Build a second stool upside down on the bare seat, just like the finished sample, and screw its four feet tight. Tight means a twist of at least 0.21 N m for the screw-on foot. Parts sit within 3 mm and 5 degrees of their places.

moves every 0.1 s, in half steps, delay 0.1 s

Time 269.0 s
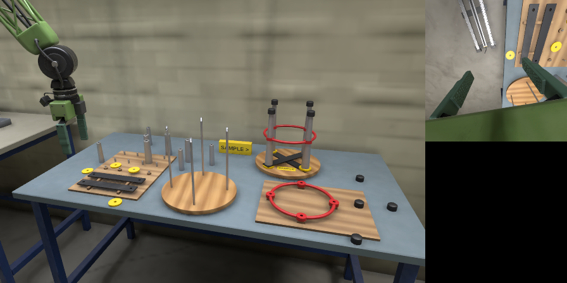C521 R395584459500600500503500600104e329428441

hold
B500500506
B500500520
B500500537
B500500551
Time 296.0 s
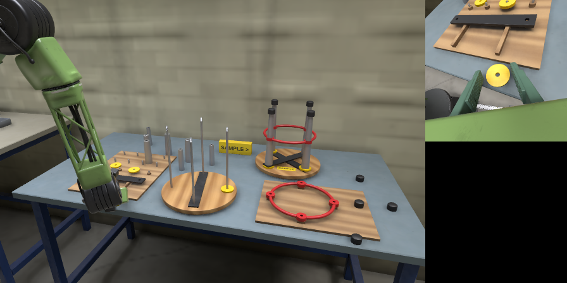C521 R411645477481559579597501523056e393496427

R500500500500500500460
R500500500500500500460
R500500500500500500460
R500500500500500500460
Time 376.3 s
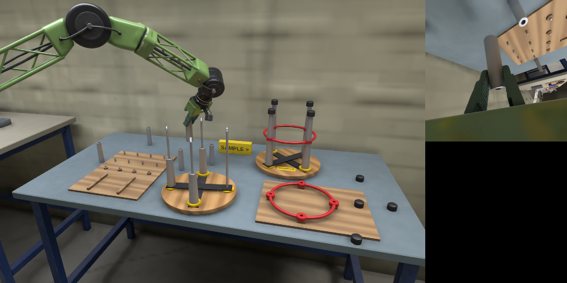C521 R473598555455581538436501423027e408498488

R534400445501526502500
R538406435501526502500
R542414428500526500500
R547422422500526500500
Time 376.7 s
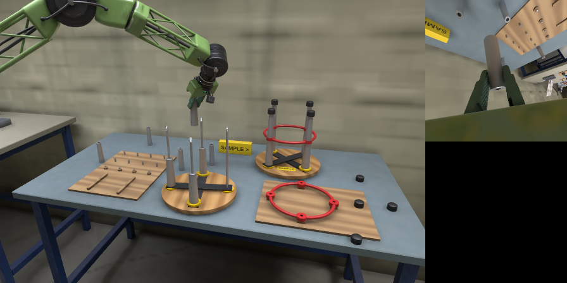C521 R481577542463581546422500437027e405483476

R550428418500526500500
R551436415500524500500
R553444408500524500500
R556454403500526500500
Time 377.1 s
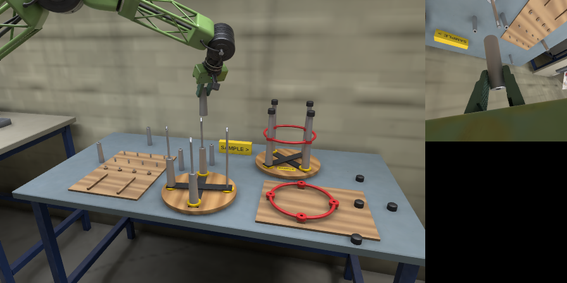C521 R492561523473581552412500453027e404474462

R557468401500526500500
R557478399500524500500
R555498401500520500500
R549514409500516500500
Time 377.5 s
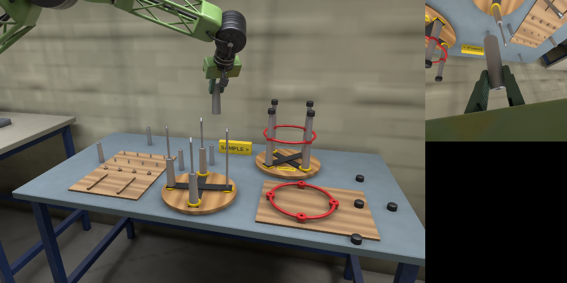C521 R505555501483581556404500471027e406472447

R537522433500510500500
R522520459
R510512483
R503504495499500498500
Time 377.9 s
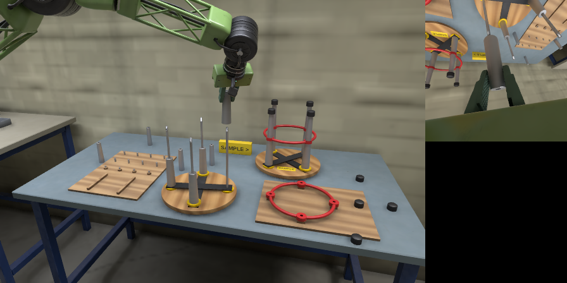C521 R512559488486581557403500477027e410477439

hold
hold
R501506502
R501512502
